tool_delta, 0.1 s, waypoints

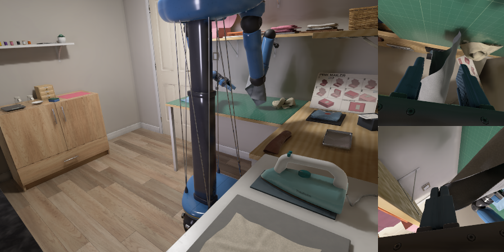R 547 98 1830, 0 45 89, -27 86 -43, 2. L 364 423 1977, 66 50 -56, 65 0 76, 51. Base. Camera 1380, -2 36 93, 100 6 0

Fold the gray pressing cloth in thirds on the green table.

R497503499487482523501 L500499500500500500500 B500500500
